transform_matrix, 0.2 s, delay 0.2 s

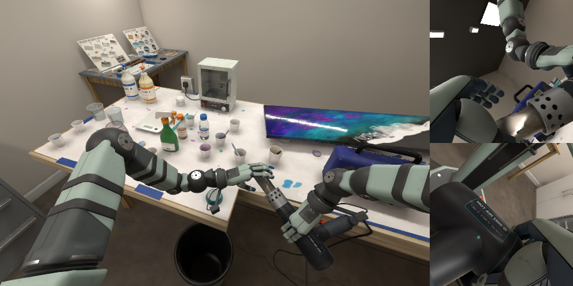R 446 -135 919, 22 2 -97, -81 57 -17, 59, tips 17 5 104, 19 83 106, 3 71 105, -12 67 104. L 518 -5 1005, 35 -76 -54, -18 51 -84, 69, tips 13 1 104, 17 -80 105, 3 -80 105, -11 -80 102. Base. Head 18 40. Camera 138 25 1468, 73 24 -65, 31 -95 0
right matrix: -0.548 -0.806 0.223 0.446 -0.824 0.566 0.022 -0.135 -0.144 -0.172 -0.974 0.919; gripper: 0.059; thumb: 0.017 0.005 0.104; index: 0.019 0.083 0.106; middle: 0.003 0.071 0.105; ring: -0.012 0.067 0.104
left matrix: -0.920 -0.179 0.350 0.518 -0.391 0.514 -0.764 -0.005 -0.043 -0.839 -0.542 1.005; gripper: 0.069; thumb: 0.013 0.001 0.104; index: 0.017 -0.080 0.105; middle: 0.003 -0.080 0.105; ring: -0.011 -0.080 0.102
base: 0.000 0.000 0.000
head: 0.312 0.698

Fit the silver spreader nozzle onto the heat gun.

right matrix: -0.546 -0.805 0.230 0.445 -0.826 0.564 0.012 -0.135 -0.139 -0.183 -0.973 0.922; gripper: 0.044; thumb: 0.017 0.056 0.087; index: 0.016 0.058 0.108; middle: 0.004 0.059 0.102; ring: -0.011 0.060 0.103
left matrix: -0.915 -0.195 0.354 0.519 -0.402 0.514 -0.757 0.047 -0.034 -0.835 -0.549 1.049; gripper: 0.080; thumb: 0.013 0.008 0.104; index: 0.017 -0.088 0.105; middle: 0.003 -0.087 0.105; ring: -0.011 -0.087 0.102
